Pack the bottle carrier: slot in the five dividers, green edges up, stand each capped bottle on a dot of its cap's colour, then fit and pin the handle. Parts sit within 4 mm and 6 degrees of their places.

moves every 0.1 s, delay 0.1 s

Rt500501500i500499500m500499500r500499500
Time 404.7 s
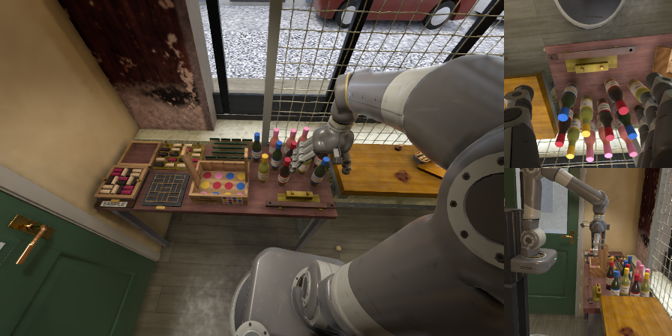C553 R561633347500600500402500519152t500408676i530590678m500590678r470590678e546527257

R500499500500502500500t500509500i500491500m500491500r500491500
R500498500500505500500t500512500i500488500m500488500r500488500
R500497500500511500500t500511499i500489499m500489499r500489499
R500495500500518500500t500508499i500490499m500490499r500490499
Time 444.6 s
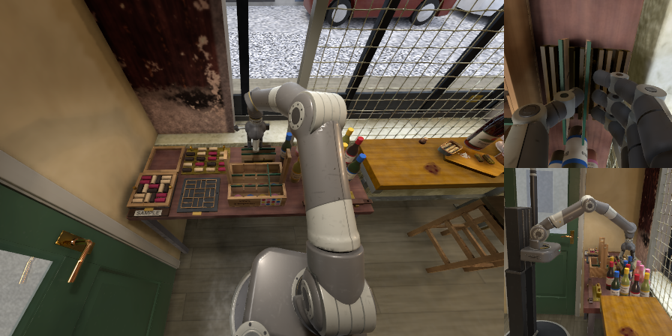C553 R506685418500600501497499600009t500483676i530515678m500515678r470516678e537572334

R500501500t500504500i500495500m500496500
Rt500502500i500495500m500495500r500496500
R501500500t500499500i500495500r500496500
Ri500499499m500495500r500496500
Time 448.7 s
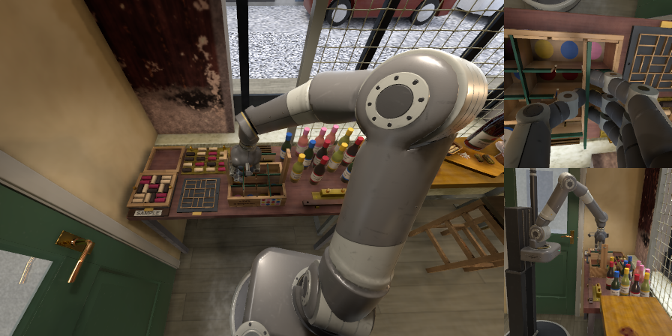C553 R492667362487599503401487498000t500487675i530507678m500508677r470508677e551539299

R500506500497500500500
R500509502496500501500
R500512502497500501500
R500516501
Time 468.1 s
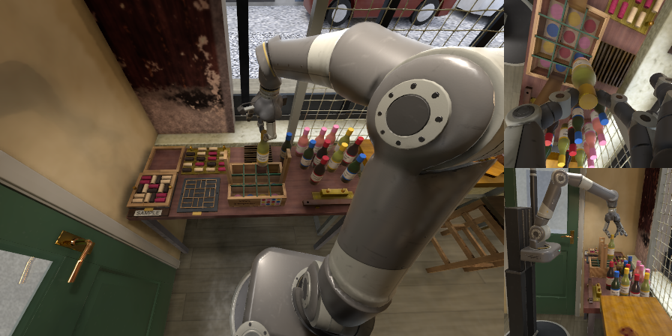C553 R508627381497599510468490594020t500476675i530595676m500520677r470602674e547533286

R455499477
R458501473500501501500
R464504474500501501500
R472509478500501501500
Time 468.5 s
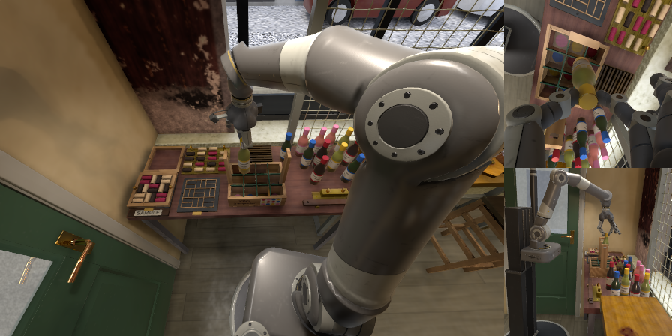C553 R490628370497599510470489595020t500476675i530595676m500520677r470602674e542532283

R482512484
R492511493
R499507498500500500500
hold
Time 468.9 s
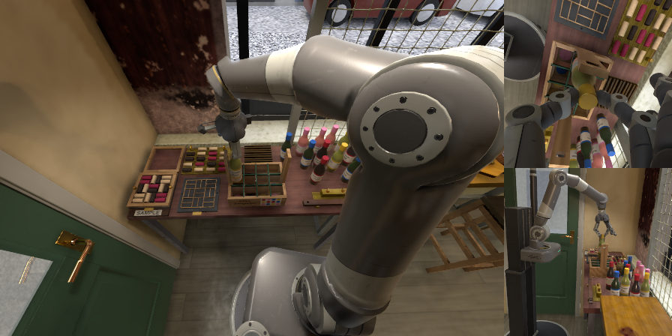C553 R485633366497599510471489595020t500476675i530595676m500520677r470602674e541532283

hold
hold
hold
R500499500
R500500500
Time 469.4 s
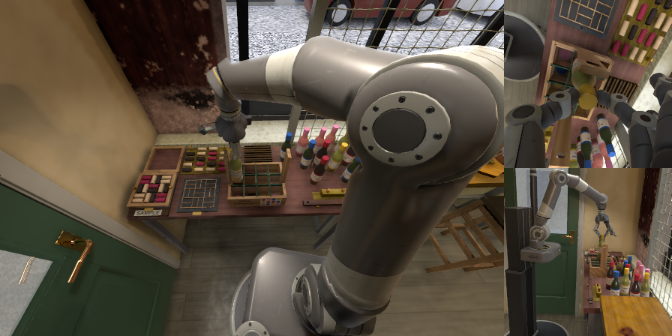C553 R485634366497599510471490595020t500476675i530595676m500520677r470602674e541532283

hold
hold
hold
R501503500
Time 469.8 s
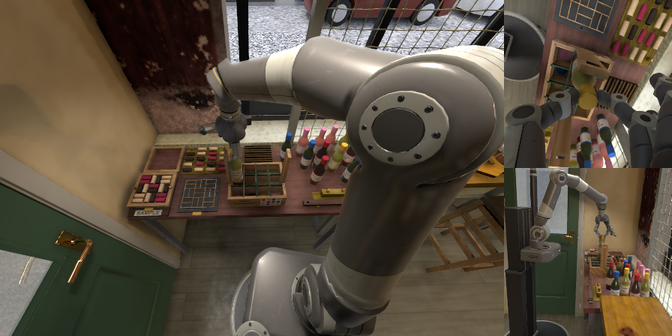C553 R485634366497599510471490595020t500476675i530595676m500520677r470602674e541532283

R501508501
R500512501
R500515501
R500517500
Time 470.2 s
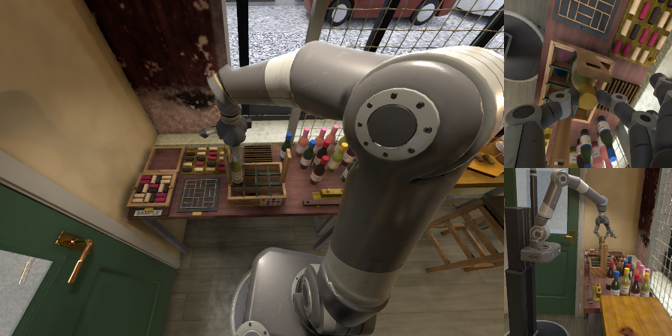C553 R485639367497599510471490595020t500476675i530595676m500520677r470602674e541533286

R500520500
R500524500
R500526499
R500523499
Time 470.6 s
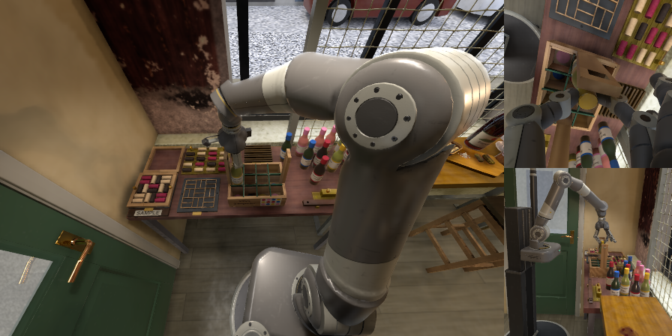C553 R485650367497599510471490595020t500476675i530595676m500520677r470602674e540535291

R500518500
R501512500
R501508499t500527488m500460478r500505497
Rt500509497m500485495r500502499
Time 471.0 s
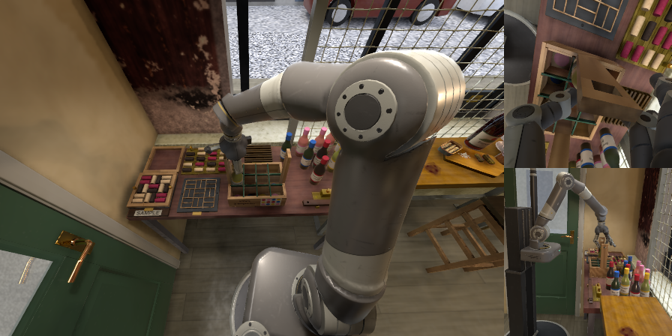C553 R485657367497599510471490595020t500476675i530595676m500520677r470602674e539536294

Rt500499500m500501500r500501500
Rt500498500m500502500r500499501
Rt500497500m500502500
Rt500496500m500503500
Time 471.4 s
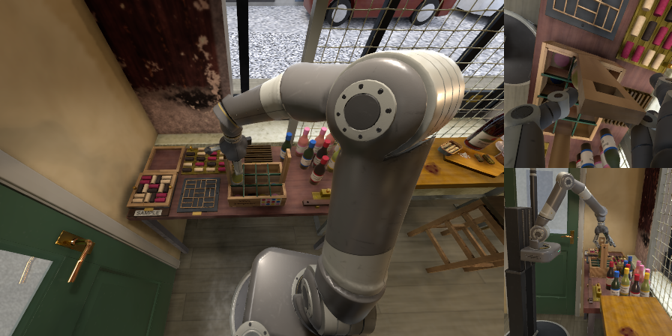C553 R485657367497599510471489595026t500473675i530595676m500523678r470602674e539536294

Rt500492500i500515492m500509500r500509494
Rt500491500i500520489m500508500r500512492
Rt500496500i500523486r500518487
R500499500i500515489r500513491
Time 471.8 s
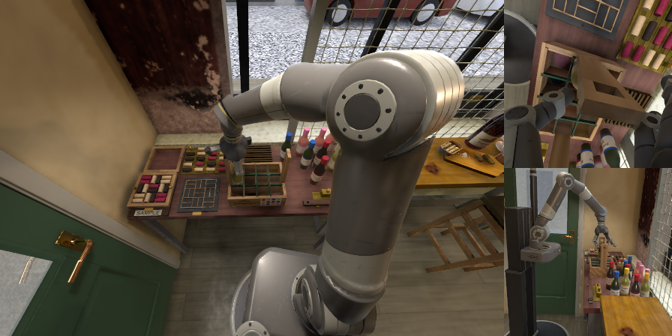C553 R485657367497599510471489595042t500466675i530614666m500531678r470609669e539536294

R500494500i500510492
R501488500500501500500i500506495r500505496
R504477502500502500500r500507494
R509468505500505500500i500501499r500507494
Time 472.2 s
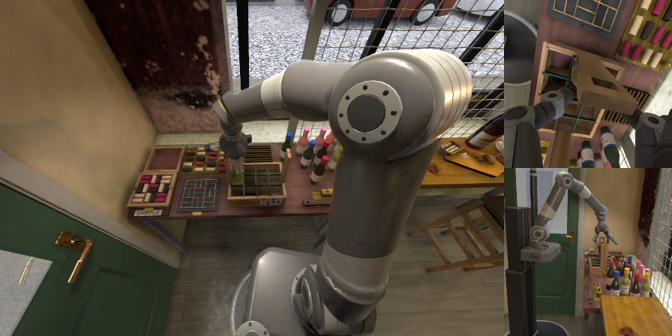C553 R485651367497599510472489596042t500466675i530624658m500531678r470619662e540535291

R523469512500512501500
R536476520499519502500
R545486525499523502500i500502498
R547495526500524502500
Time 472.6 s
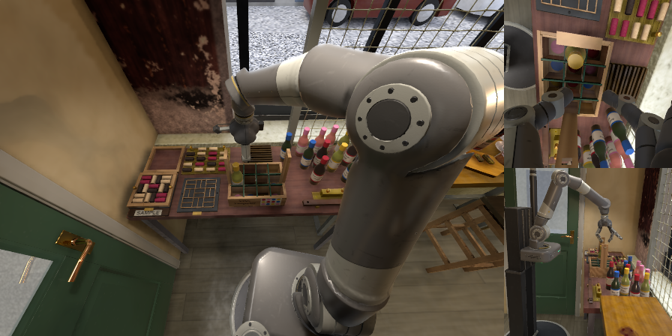C553 R500641375497599510498489599042t500466675i530623659m500531678r470624657e543533287

R547500525500524502500
R548503525500525502500
R548505526501525502500
R547505526501524502500
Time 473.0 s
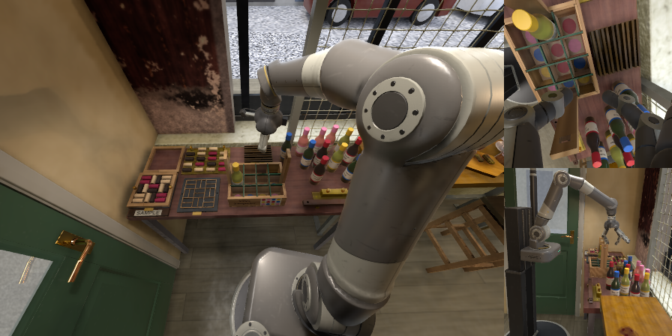C553 R521641386498599512536490593042t500466675i530623659m500531678r470624657e547534290

R547505525501524501500
R547505526502524501500e513507514
R547506526502524501500
R548505525502525501500
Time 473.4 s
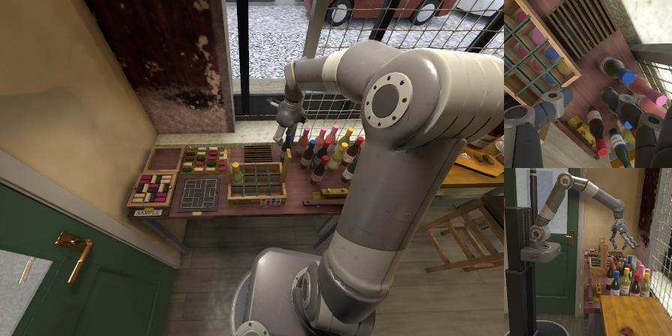C553 R542644398500599513568490572042t500466675i530623659m500531678r470624657e553538298

R547505525503525501500
R546505526503524501500
R547505526502524501500
R547505526502524501500
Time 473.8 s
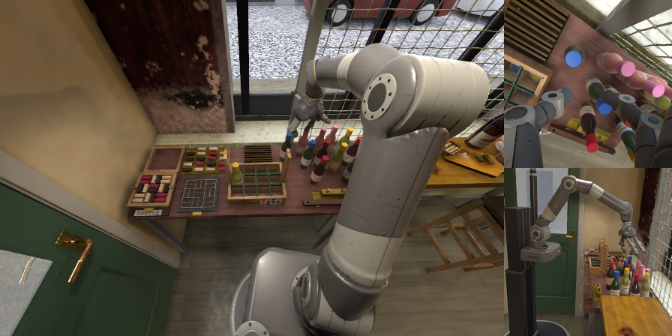C553 R563646409504599515591490541042t500466675i530623659m500531678r470624657e557543306

R547506525503524500500
R545505525503524499500
R540504522503521500500
R533504519503518500500
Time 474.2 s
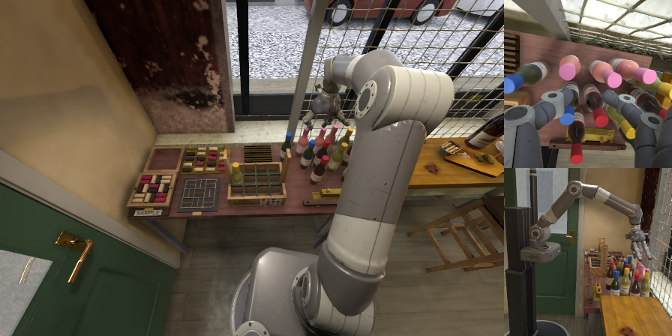C553 R583649420508598516599490506042t500466675i530623659m500531678r470624657e561551316

R524502513502513499500
R513501508501507499500
R505500503
R502500500
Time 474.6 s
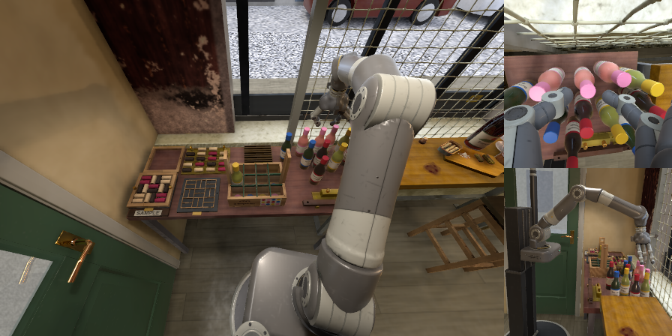C553 R591649424511598516599490493042t500466675i530623659m500531678r470624657e562555320

hold
R500500500
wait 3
R499500500
hold
